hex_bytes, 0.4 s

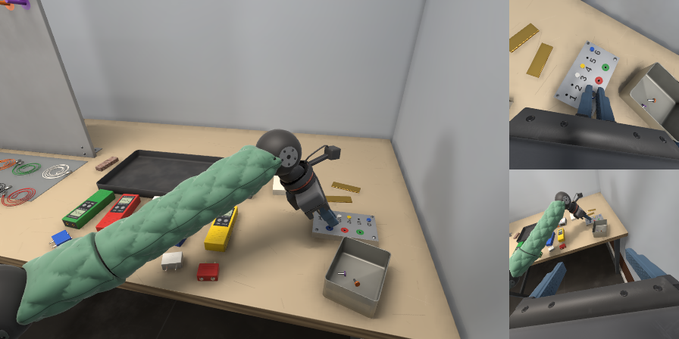R 20 203 -14, 26 49 83, 95 3 -31, 110. L 155 433 489, 57 82 2, 4 0 -100, 9. Camera 479, -2 52 85, 100 3 0

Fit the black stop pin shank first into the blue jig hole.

8007FF8018008008000007ED7FD81D800800800F0F
